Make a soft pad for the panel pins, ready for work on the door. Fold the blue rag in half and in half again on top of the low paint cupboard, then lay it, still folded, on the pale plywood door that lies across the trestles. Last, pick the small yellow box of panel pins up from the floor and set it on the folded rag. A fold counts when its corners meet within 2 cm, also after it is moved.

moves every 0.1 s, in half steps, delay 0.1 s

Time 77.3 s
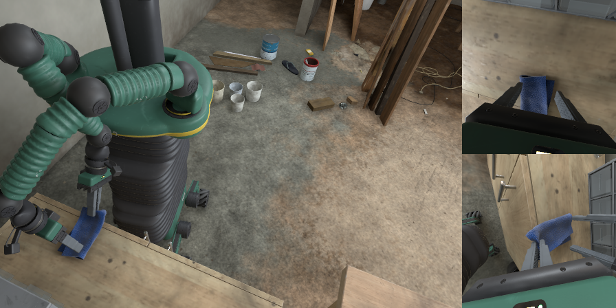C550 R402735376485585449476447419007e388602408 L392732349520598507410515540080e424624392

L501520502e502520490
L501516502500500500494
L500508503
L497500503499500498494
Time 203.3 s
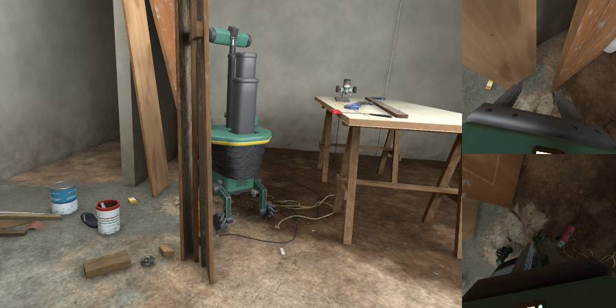C514 R505617896500600500593500537030e534493850 L407599868475588540585500553080e451490785

R500538500e500542500 L499538498e500542500
R500538500e500542500 L501540497e498542501
R502538499e500542500 L502540499e500542500
R502540499e501542502 L500540500e498542501
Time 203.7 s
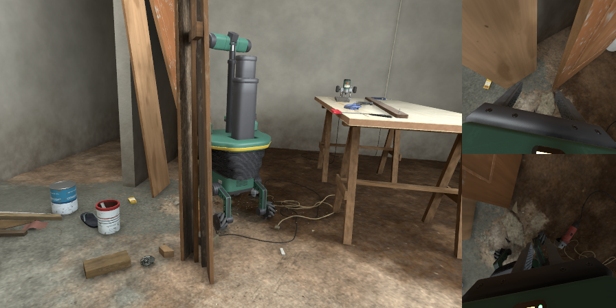C514 R504626896500600500593500537030e534502849 L407608868475588540585500553080e451499785

R499540498e501542502 L500540500e498542501
R499540498e500542500 L499538498e500542500
R502540499e498542501 L501540497e500542500
R502540499e500542500 L501538497e500542500
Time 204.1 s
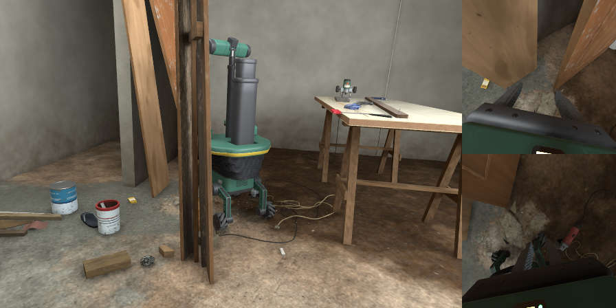C514 R504635896500600500593500537030e534511850 L407617868475588540585500553080e451508785

R499538498e500542500 L502538499e500542500
R500538500e500542500 L500538500e498542501
R500538500e500542500 L500538500e500542500
R500540500e500542500 L499538498e500542500
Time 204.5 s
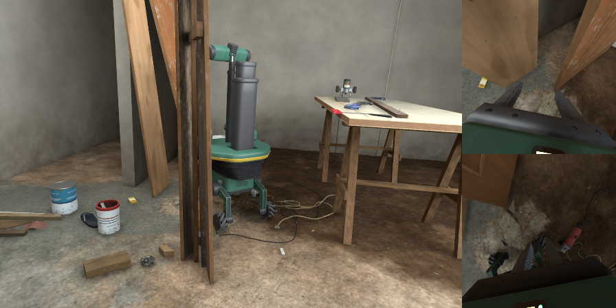C514 R504644896500600500593500537030e534519850 L407625868475588540585500553080e451517785

R502540499e500542500 L502540499e500542500
R501538497e500542500 L502540499e500542500
R499538498e502542499 L499538498e500542500
R500538500e500542500 L499538498e500542500
